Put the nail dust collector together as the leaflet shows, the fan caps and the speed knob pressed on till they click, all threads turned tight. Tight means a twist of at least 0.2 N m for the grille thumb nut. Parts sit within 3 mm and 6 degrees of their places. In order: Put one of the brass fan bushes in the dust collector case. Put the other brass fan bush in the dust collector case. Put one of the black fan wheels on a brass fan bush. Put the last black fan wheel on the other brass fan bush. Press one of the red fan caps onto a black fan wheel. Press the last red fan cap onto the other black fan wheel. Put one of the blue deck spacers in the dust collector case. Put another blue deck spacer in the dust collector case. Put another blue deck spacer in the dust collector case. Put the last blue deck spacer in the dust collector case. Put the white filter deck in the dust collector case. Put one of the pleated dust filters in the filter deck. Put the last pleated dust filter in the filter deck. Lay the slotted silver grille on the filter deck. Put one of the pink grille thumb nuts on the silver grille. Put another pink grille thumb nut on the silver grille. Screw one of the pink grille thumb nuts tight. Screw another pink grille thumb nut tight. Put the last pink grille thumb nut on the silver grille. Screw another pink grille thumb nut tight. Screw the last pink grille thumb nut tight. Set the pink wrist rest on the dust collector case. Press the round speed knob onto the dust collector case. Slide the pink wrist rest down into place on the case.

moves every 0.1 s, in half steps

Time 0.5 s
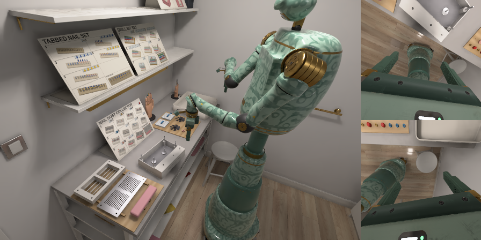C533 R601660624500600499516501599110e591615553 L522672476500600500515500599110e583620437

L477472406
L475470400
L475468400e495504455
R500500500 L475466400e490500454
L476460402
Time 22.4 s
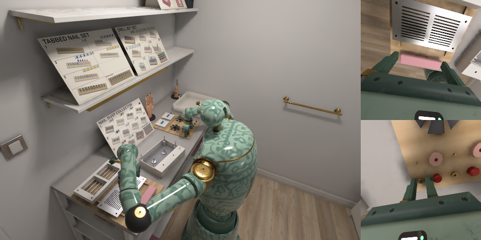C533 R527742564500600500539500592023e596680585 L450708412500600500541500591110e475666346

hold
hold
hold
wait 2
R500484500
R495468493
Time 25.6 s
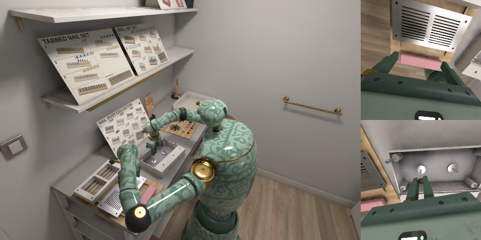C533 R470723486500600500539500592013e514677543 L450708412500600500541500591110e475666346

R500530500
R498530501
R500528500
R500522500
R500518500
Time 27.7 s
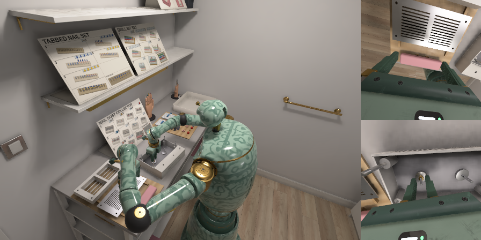C533 R470735486500600500539500592023e515688542 L450708412500600500541500591110e475666346

R506406504
R519394514e500424522
R534402525
R557430544
R576462560
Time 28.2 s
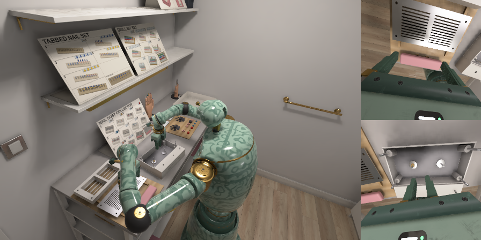C533 R477713491499600500539500592023e517670551 L450708412500600500541500591110e475666346

R583492572499502498500e562494581
R581510578e570512578
R577518583501502497500e581518578
R572520588e587518571
R568520594e599520568
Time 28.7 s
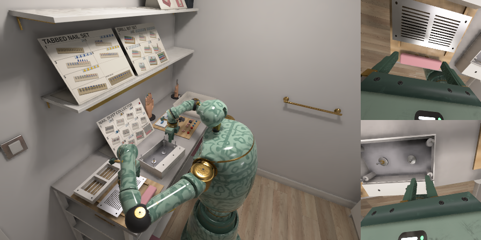C533 R498715514499600500540501592023e537672571 L450708412500600500541500591110e475666346

R562520596e604520560
R558520597e609520551
R557520598
R553520599
R554520601502502499500
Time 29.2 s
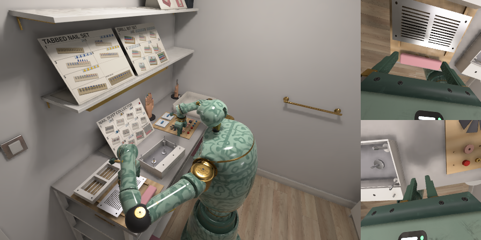C533 R511720538500600499540501592023e566677584 L450708412500600500541500591110e475666346

R554520601
R554520601
R553520599
R552522598
R552524598500502500500
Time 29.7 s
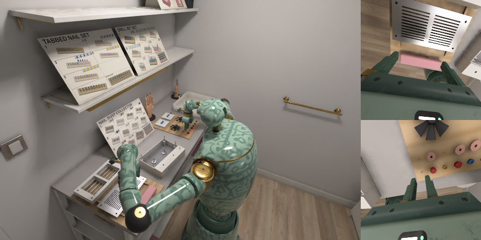C533 R527726567500600499541501591023e595675585 L450708412500600500541500591110e475666346

R551526594
R542530578
R530532559
R515526533502500499500
R507518512
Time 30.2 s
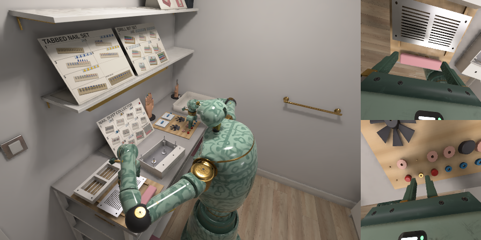C533 R535733582500600499542501591023e607672583 L450708413500600500541500591110e475666346

R502510499
hold
hold
hold
R500508500
R500518500
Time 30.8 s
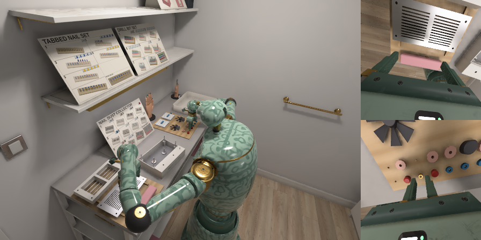C533 R535736582500600500542500591023e607672583 L450708412500600500541500591110e475666346

R500526500
R500526500
R499522498
R502516499
hold
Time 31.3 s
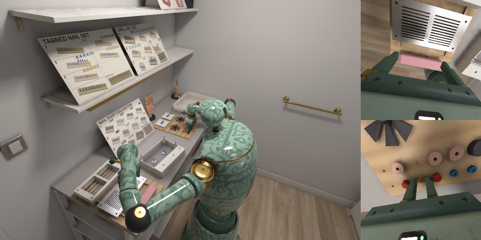C533 R535742582500600500542500591023e606673583 L450708413500600500541500591110e475666346

hold
hold
R500500500500500500477
hold
hold
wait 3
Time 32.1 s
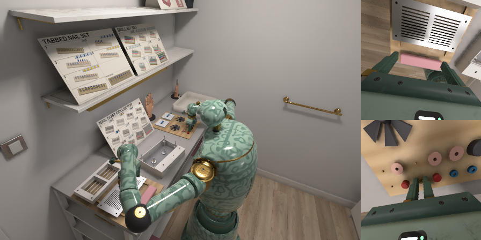C533 R535742582501600500542500591013e606673583 L450708412500600500541500591110e475666346

R499484498
R499464498
R498434490
R495416476
R488420449
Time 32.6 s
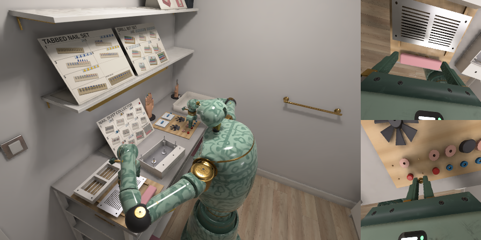C533 R534729580500600500542500591013e606671583 L450708413500600500541500591110e475666346

R479440422
R470464404
R463484398
R455494399
R445496401
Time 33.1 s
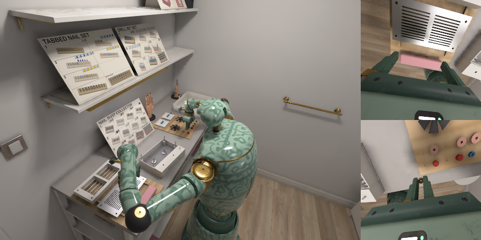C533 R526721557500600500542500591013e591676586 L450708413500600500541500591110e475666346

R437496407
R434498410500498500500
R431496414
R427496415
R426496418
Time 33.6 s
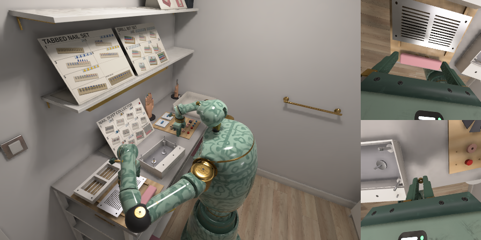C533 R508720533501600501541499591013e558679582 L450708413500600500541500591110e475666346

R425498420
R425502420
R426506422497498503500
R437514435e432518448
R455520453e452524457
